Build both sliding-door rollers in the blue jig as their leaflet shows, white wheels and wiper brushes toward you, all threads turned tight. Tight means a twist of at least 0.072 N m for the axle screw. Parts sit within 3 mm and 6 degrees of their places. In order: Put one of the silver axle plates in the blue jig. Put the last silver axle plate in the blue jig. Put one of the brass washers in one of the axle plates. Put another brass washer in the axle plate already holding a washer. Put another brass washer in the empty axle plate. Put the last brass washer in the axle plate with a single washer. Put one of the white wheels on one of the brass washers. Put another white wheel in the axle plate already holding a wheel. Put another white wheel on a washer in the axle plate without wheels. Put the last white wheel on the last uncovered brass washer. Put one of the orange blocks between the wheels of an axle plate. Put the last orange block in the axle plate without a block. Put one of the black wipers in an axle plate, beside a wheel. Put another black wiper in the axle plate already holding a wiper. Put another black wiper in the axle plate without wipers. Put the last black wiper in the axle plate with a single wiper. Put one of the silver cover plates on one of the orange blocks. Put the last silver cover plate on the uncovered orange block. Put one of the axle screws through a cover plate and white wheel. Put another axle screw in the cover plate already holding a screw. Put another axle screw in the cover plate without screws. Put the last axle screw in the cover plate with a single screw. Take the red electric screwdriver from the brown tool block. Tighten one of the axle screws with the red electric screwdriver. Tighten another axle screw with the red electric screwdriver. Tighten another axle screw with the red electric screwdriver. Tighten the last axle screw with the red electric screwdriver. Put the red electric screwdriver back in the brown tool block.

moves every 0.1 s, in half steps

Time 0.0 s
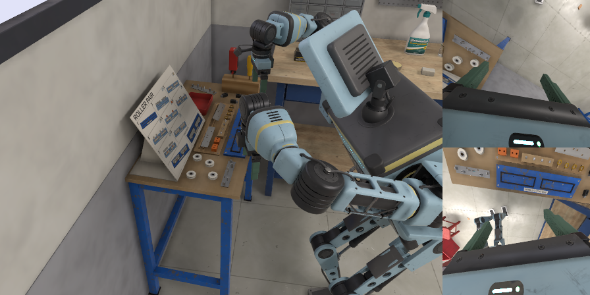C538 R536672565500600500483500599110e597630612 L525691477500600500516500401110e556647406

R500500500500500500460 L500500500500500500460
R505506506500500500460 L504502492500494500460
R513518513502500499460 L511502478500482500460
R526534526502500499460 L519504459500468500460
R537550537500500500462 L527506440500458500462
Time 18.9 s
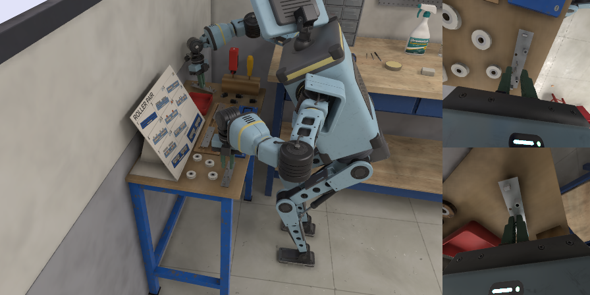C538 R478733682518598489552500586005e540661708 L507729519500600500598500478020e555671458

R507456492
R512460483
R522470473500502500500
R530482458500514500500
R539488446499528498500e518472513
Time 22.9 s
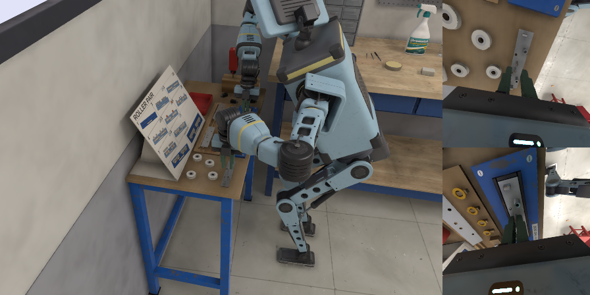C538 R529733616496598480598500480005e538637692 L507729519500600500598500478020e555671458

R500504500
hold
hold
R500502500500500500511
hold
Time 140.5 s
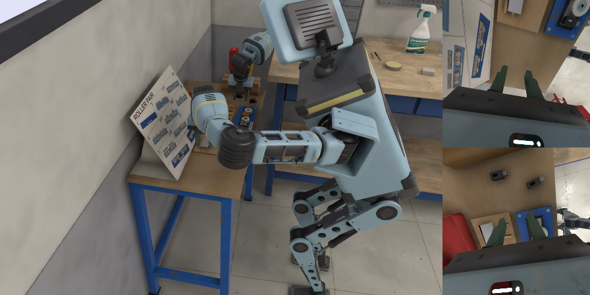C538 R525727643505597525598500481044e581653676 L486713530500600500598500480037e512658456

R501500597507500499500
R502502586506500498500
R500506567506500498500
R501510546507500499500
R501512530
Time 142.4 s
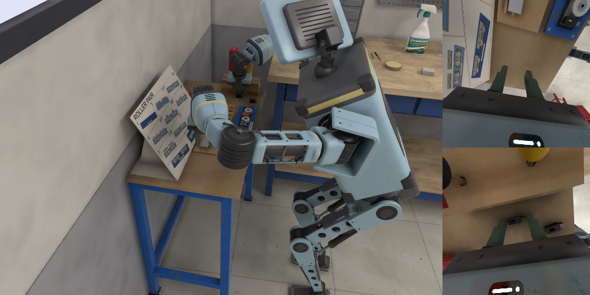C538 R525735665506595531598500481044e588660680 L486713530500600500598500480037e512658456

R500514500
hold
R500502500
R500500500500500500484
hold
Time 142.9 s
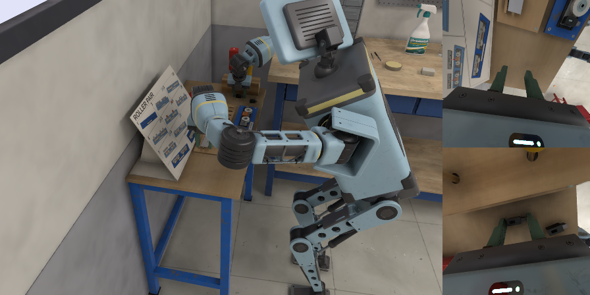C538 R525737665507595531598500480037e588661680 L486713530500600500598500480037e512658456

hold
hold
R500496500
R500482500
R502466499
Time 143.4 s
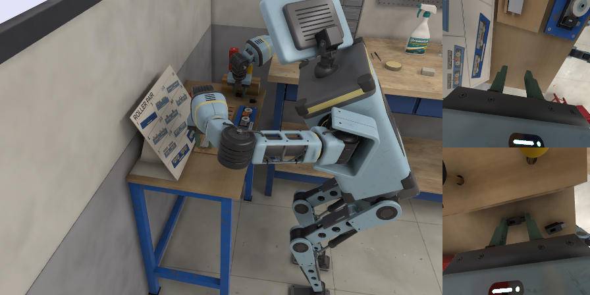C538 R525735665507595531598500480036e588660680 L486713530500600500598500480037e512658456

R501456492
R502456480e500480497
R500464462e489478493
R501476443e478480489
R502488419e463484483
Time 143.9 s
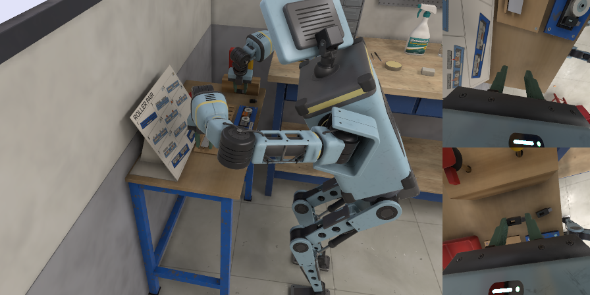C538 R525725656506595531598500480036e587656679 L486713530500600500598500480037e512658456

R503496401e450484476
R504500389e438484468
R504502387e432484460
R503500385
R504500387
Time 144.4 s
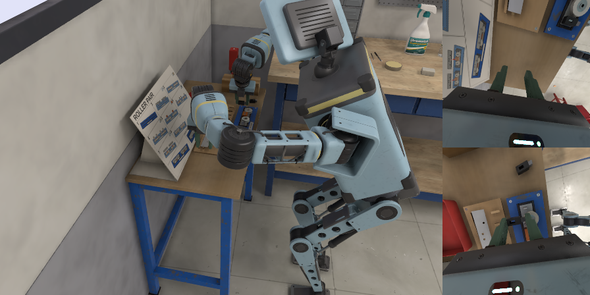C538 R527725626506595531598500480036e570652669 L486713530500600500598500480037e512658456

R505500388499500498500
R504500397e434492440
R501502412e445492444
R501506430e457496453
R503510452
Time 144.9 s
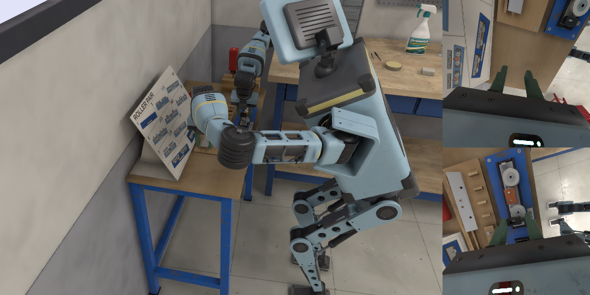C538 R528726602506595531598500480036e554650654 L486713529500600500598500480037e512658456

R502512470
R499512486
R499510496
hold
hold
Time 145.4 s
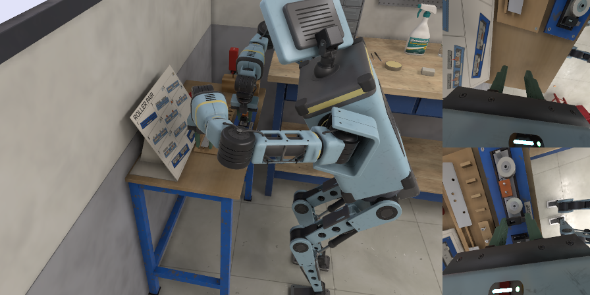C538 R528728600506595531598500480036e551651651 L486713530500600500598500480037e512658456

R500500500
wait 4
R500502500
R500504500
R500506500502502499500
R500506500
R500506500500500500500
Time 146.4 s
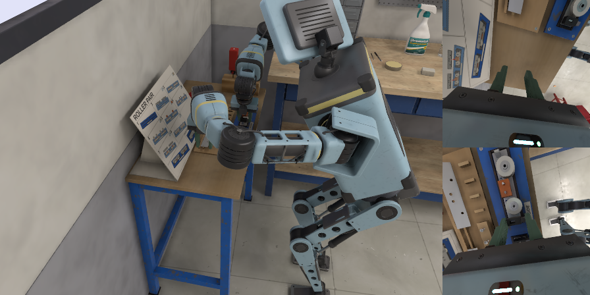C538 R528730600507595532598499479036e551652650 L486713529500600500598500480037e512658456

R500508500
R500508500
R500510500
R500510500
R500510500
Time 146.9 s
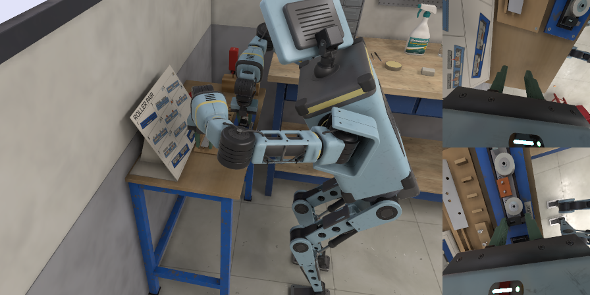C538 R528732600507595531598500480036e550653650 L486713530500600500598500480037e512658456

R500508500
R500508500
R500506500
R500504500
hold
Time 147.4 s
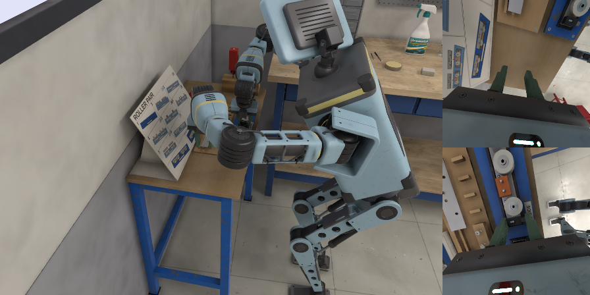C538 R528734600507595531598500480036e550654650 L486713530500600500598500480037e512658456

hold
R498500501500500500510
R498500501500500500508
R500500500
hold
R500498500 L501502502
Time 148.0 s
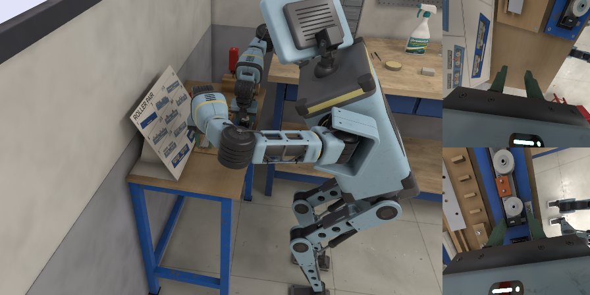C538 R528734600507595531598500480044e550654650 L486713530500600500598500480037e512658456

R500486500 L501504514
R501474502 L502510532
R504474512 L502516554
R507480525 L503522574e487504567
R513486548494496499500 L504526592e489504583
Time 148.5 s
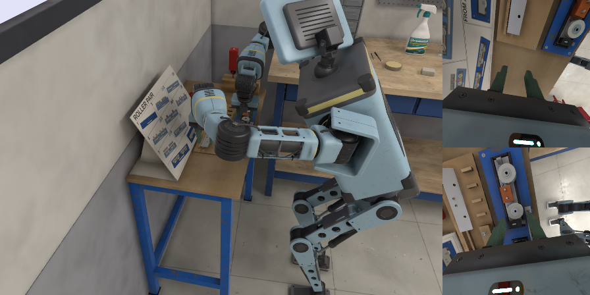C538 R529729602507595531598500480044e553652653 L487716540500600500598500480037e509659466

R517492569488490502500 L505528599
R523498587486488501500e590506584 L507530602
R525500595486490501500e603510581 L505528599
R525498598486490501500 L503526587
R526498600486490501500 L503524574
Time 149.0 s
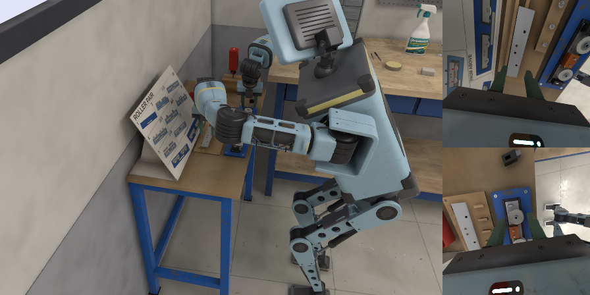C538 R535727627504598518599498490044e577654674 L488724568501600500598499480037e509663492

R527500598487490500500 L503524552
R526500597488490502500 L502522534
R523500587487490503500e602526528 L501518517
R519504572487490503500 L501512507
R514508553487488503500
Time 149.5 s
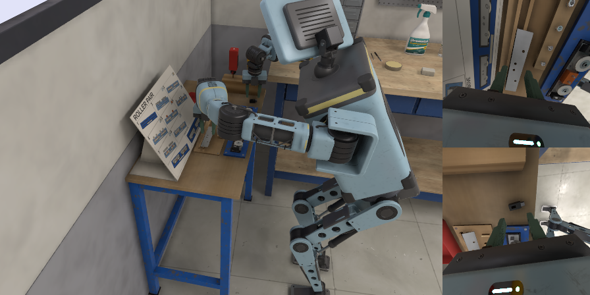C538 R541728650501600505600499500044e605662685 L488729575500600500598500480037e510667500

R509512534488490502500
R504510517493494501500
R502510509
hold
hold
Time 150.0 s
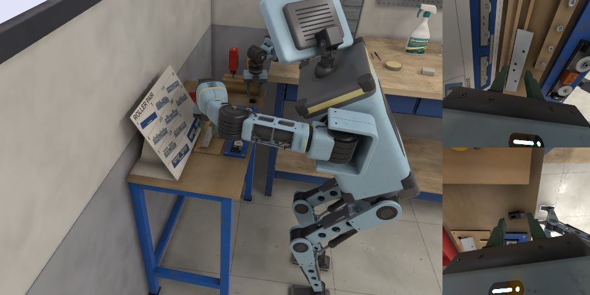C538 R542730654501600501600499504044e611665685 L488729575500600500598500480037e510667500

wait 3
R500502500
hold
R500500500
hold
hold
R500512500
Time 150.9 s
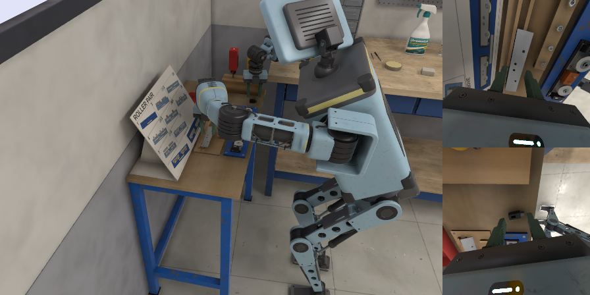C538 R542731654501600501600499504044e611665685 L488729575500600500598500480037e510667500

R500526500
R500530500
R500528500
R500520500
R502514499498502501500
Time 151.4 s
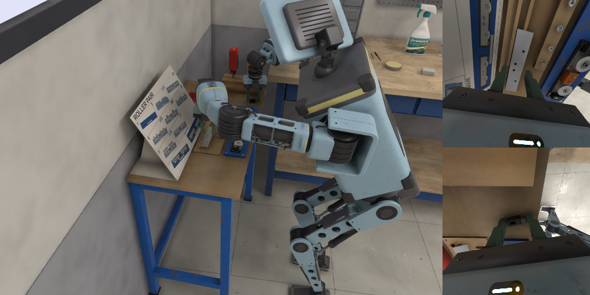C538 R542737654501600501600499503044e610667685 L488729575500600500598500480037e510667500

R500506500
hold
hold
R500500500501500502484
hold
R500500500500500500500
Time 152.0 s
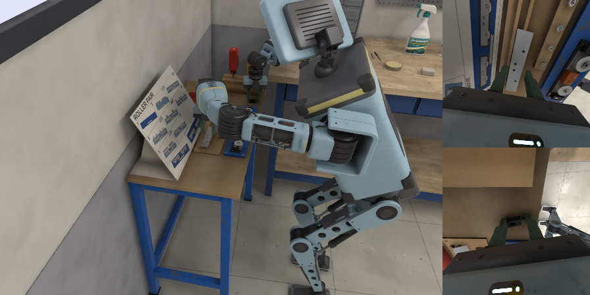C538 R542738654500600501600500503037e610667686 L488729575500600500598500480037e510667500

hold
R500496500
R500484500
R499470498
R498462494500504500500
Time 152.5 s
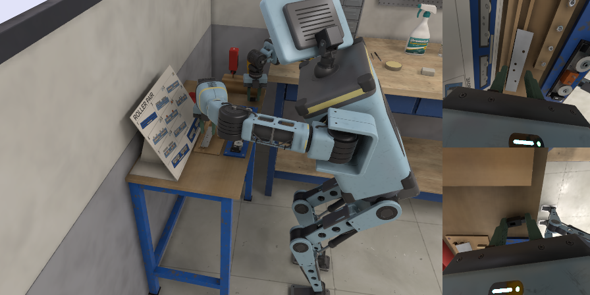C538 R542735654500600500600500503036e611667686 L488729575500600500598500480037e510667500

R496460485500510500500
R492466471499512498500
R486474457499512498500e465478495
R481484441500512500500e448470490
R478494431500512500500e439472487
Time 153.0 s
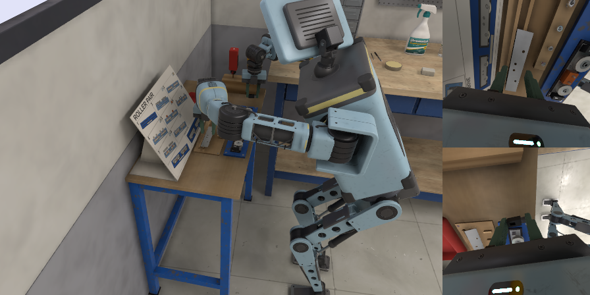C538 R539727646500600500600500494036e604662684 L488729575500600500598500480037e510667500

R480502437499512498500e440484486
R483504450499512498500 L498500501
R488508466500512500500
R494510479498512501500
R497510490498508501500
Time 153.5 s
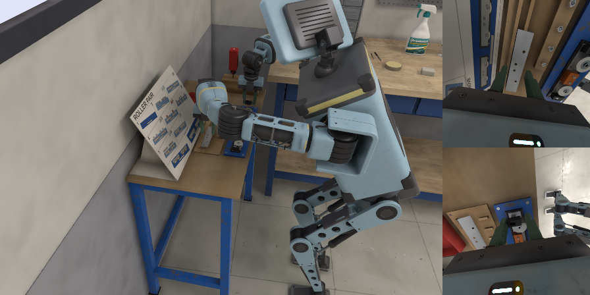C538 R535728632500600500598500481036e593659681 L488729575500600500598500480037e511667501

R498510497
hold
hold
R500500500
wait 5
R503504500502500499500
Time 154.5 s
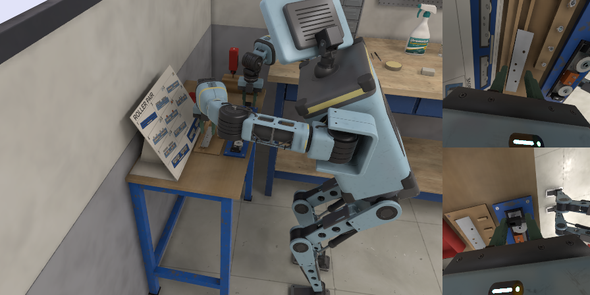C538 R535729632500600500598500480036e592659681 L488729575500600500598500480037e510667501

R503506500
R500506500
R500506500
R500508500
R500510500
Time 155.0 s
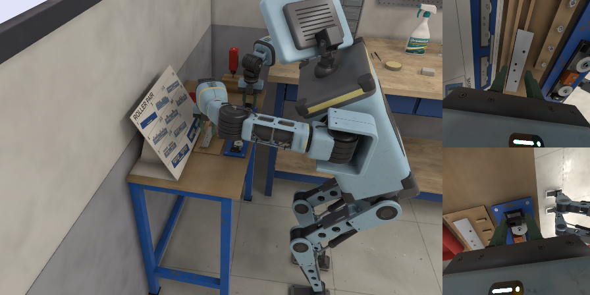C538 R535731632501600501598500480036e591660681 L488729575500600500598500480037e510667501

R500510500
R500510500
R500508500
R500508500
R500508500
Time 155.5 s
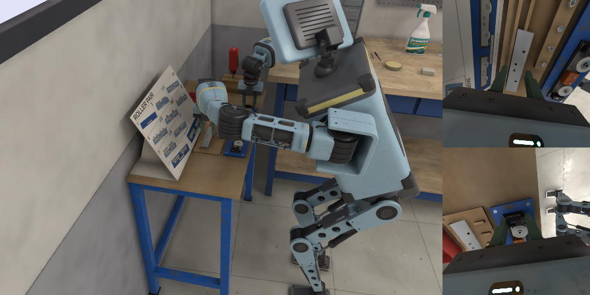C538 R535734632501600501598500480036e591661681 L488729575500600500598500480037e510667501

R500508500
hold
hold
hold
R500500500500500500510
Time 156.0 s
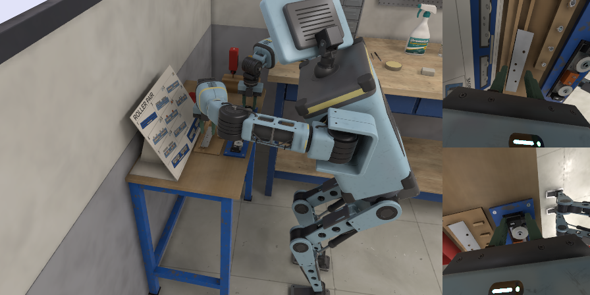C538 R535735632501600501598500480037e591661681 L488729575500600500598500480037e510667501

R500500500500500500508
hold
hold
R500492500 L501506502
R500480500 L504514502
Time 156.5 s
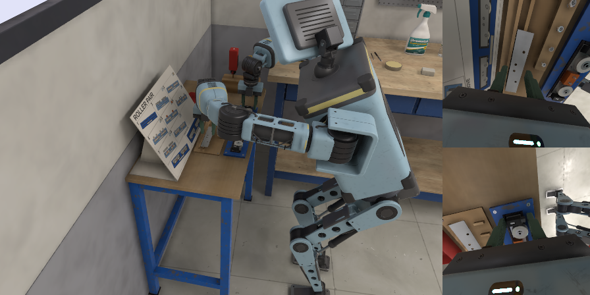C538 R535733632501600501598500480044e591661681 L488730575500600500598500480037e510667501

R497468505 L504520502
R489464512500502500500 L501520502
R478466523 L500518500
R466468535500502500500e498484497 L499514498
R465476536500502500493 L499508498
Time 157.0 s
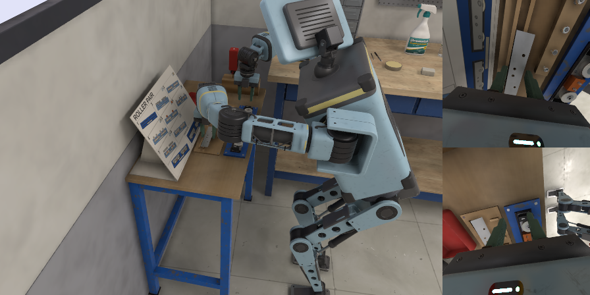C538 R529725637501600501598500478044e592658681 L489734575500600500598500480037e511669501

R470484529500502500500
R479494519500502500500 L500502500500500500485
R487502513
R495506507
hold
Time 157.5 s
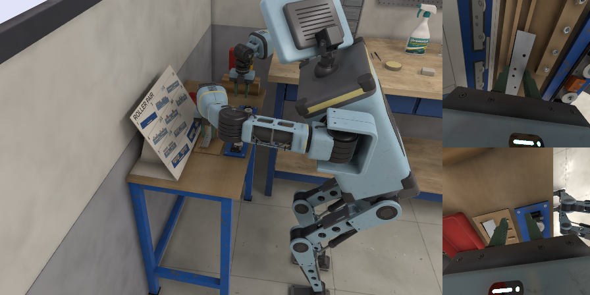C538 R526724641501600501597499478037e591658681 L488734575500600500598500480030e511669501

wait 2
L500494500
L500478500
L504466499
L517466496
L538474493
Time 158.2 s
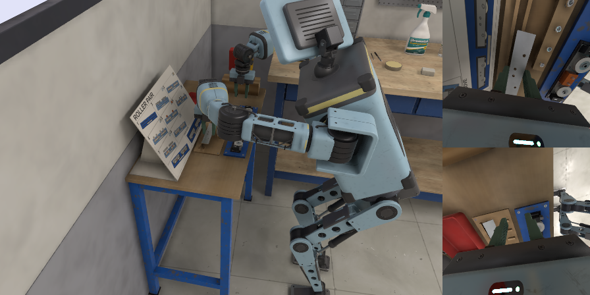C538 R526724641501600501597499478037e591658681 L490729575500600500598500480030e510666500

L562480488
L583486485
L597492484
R491500495500500500489 L594496483
R478502485 L578498486e500484490
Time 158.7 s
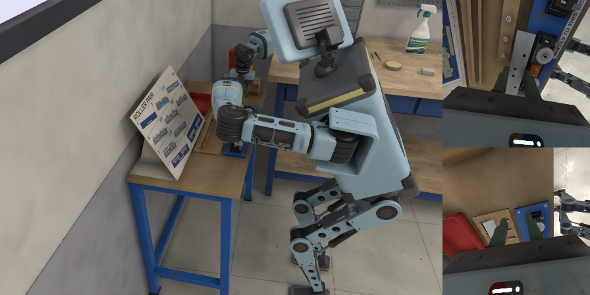C538 R525724641501600501597500477031e590658680 L512726571500600501598500480030e509663494

R458504473 L555502489
R436506459 L537508491499502498500
R424506450 L520512497
R423508449e418490453 L509512498
R435510457 L503508500
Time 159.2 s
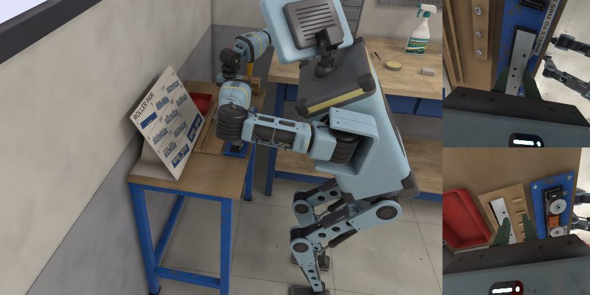C538 R511725631501600501597499478026e572656671 L520727569500600500598500479030e509662493

R451512468
R471514480
R485512491
R495510497
hold
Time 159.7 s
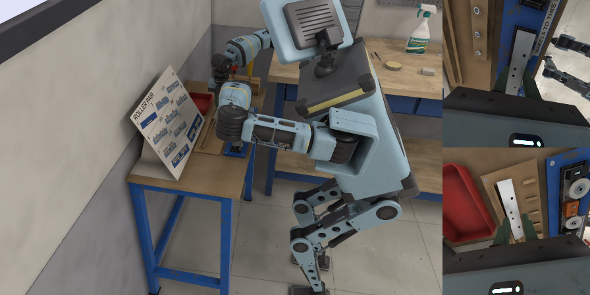C538 R501729625501600501597499478026e564657666 L521728569500600500598500479030e509662493

hold
hold
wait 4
L500502500
L502504499501500502500
L502506499
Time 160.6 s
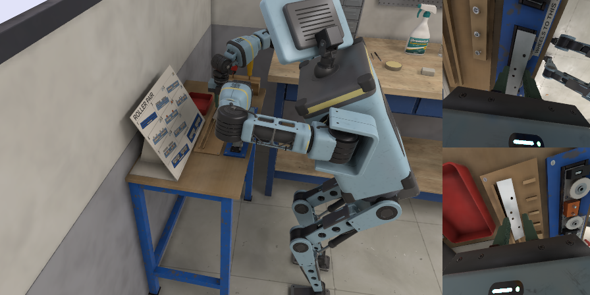C538 R501729625501600501597500478026e564657666 L521729569500600501598500479030e509663493

L500506500
L500506500
L500510500
L500508500
hold
hold
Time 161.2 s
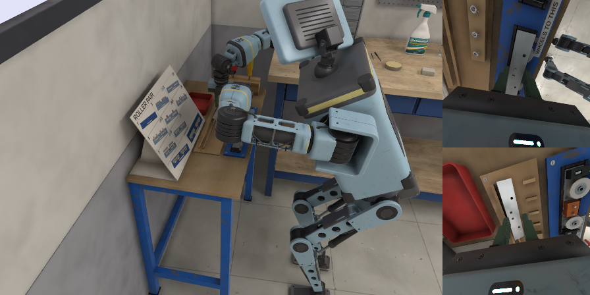C538 R501729625501600501597500478026e564657666 L521730569500600501598501479030e509664493

L500502500500500500510
L500502500500500500507
hold
hold
R498506501501500507500 L502494499
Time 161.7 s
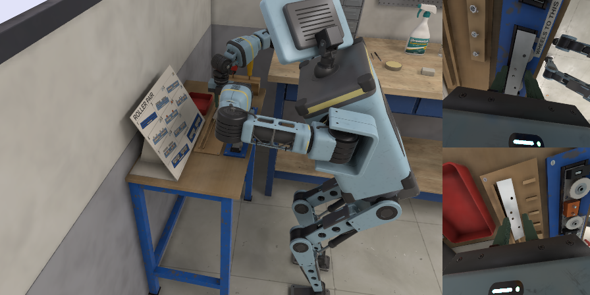C538 R501729625500600501597500478026e564657666 L521731569500600501598500479037e509664493

R500516503505500519500 L503482495
R501520502508502527500 L509474483
R500516500508502529500 L522474464
R498512501505500522500 L535476441
R498512501502500512500 L546476423
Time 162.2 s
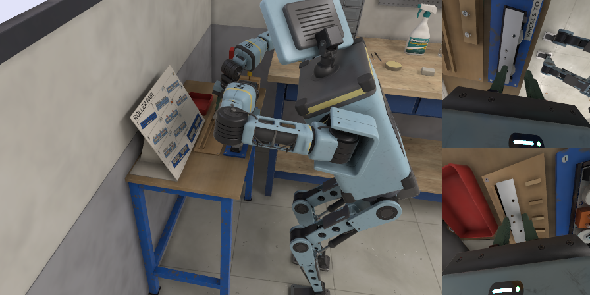C538 R501733626479598506595522477026e569658670 L527724560499600501598501479037e509660486

R499512498 L549478417499500498481
R499510498 L546484423
R498506501 L537490437e503488449
R497504502 L529498453e504490466
R495502504 L519506469
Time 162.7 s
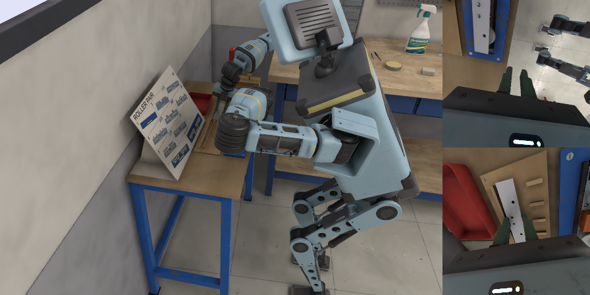C538 R500735625478597506595523477026e569659670 L537722543500600500598500479018e509657471

R491500502 L509510485
R491500502 L503508495
R491500502 L502504499
R494500502
R497500500
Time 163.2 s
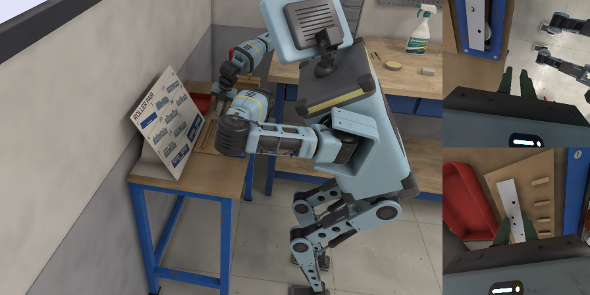C538 R499735626478597506595522477027e568660669 L538723542500600500598500479018e509657470

R500498500
R503494498e503490500
R502488499499500493511
R496486501496500483500
R493486503494500474500
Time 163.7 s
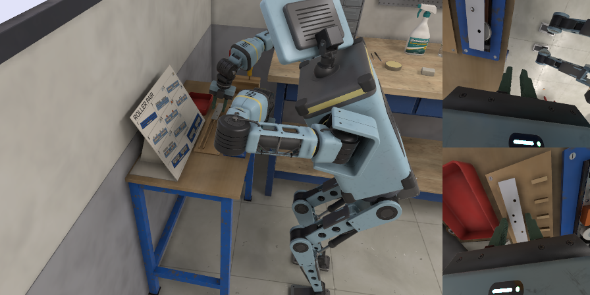C538 R498733626487599504596514477037e567658668 L538723542500600500598500479018e509657470

R497490502492500471500
R500492500494500477500
R502498499496500488500
hold
R500500500
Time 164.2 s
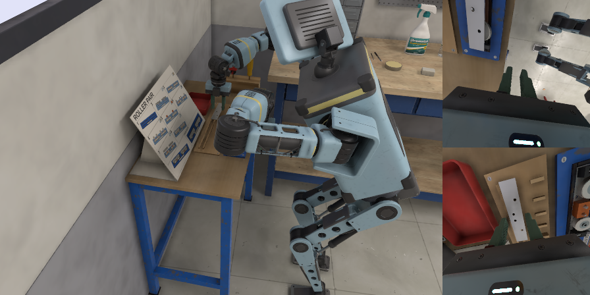C538 R498732626501600500597500477037e562658665 L538723542500600500598500479018e509657470

hold
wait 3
R500510500
R500520500503500500500
R500522500
R499514498
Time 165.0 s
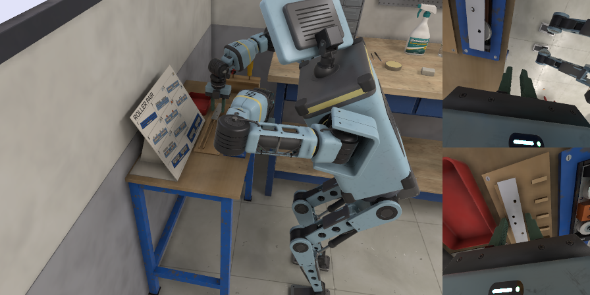C538 R498735626500600502597500477037e562660664 L538723542500600500598500479018e509657470

R500508500
hold
hold
R500500500500500500484
hold
